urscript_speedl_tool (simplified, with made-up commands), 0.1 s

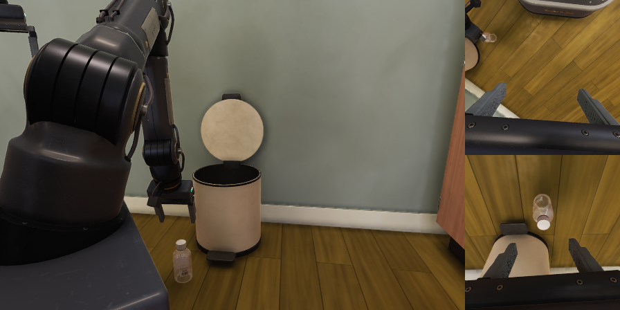R -163 372 727, 4 94 34, -99 0 10, 79. L -484 -33 631, 0 100 0, -87 0 -49, 110. Camera 588, -1 26 97, 100 2 0

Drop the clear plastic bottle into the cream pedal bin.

right: speedl(in_tool([0.063, 0.024, 0.132, 0.02, 0.01, 0.16]), a=5)
right: rq_move(71)
left: speedl(in_tool([0.000, 0.000, 0.000, 0.00, 0.00, 0.00]), a=5)
left: rq_move(0)
